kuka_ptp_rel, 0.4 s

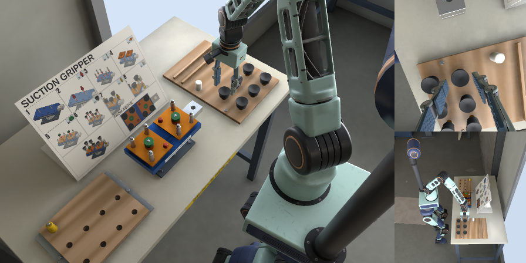R joints 40 34 1 112 -1 33 -121, 380 -289 884, 0 0 -100, 99 -13 0, 56. Torso joints 383. Base. Camera 43 483 1794, 29 -50 -82, -86 -51 0

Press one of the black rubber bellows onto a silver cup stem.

PTP_REL {A1 -0.07, A2 3.23, A3 0.06, A4 -0.05, A5 -0.26, A6 -3.19, A7 0.34}
